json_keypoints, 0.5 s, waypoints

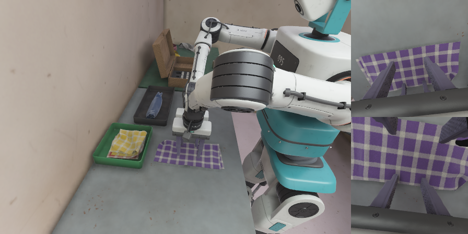R 396 -35 16, -1 0 -100, 100 0 -1, 53. L 396 67 55, 0 -14 -99, 100 -1 0, 68. Base. Camera 408 623 624, 7 -81 -58, -99 -12 4
{"right": {"points": [396.8, -34.7, 136.2, 359.5, -35.2, 16.4, 432.8, -34.9, 16.0]}, "left": {"points": [395.6, 84.2, 173.6, 439.9, 66.8, 55.0, 351.9, 68.1, 54.6]}, "base": [0.0, 0.0, 0.000]}

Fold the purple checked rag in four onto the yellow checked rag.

{"right": {"points": [396.8, -34.7, 132.2, 360.7, -35.0, 12.3, 432.0, -34.7, 12.1]}, "left": {"points": [396.2, 83.3, 171.3, 442.5, 67.0, 52.7, 351.5, 68.3, 52.0]}, "base": [-0.2, 0.0, 0.001]}
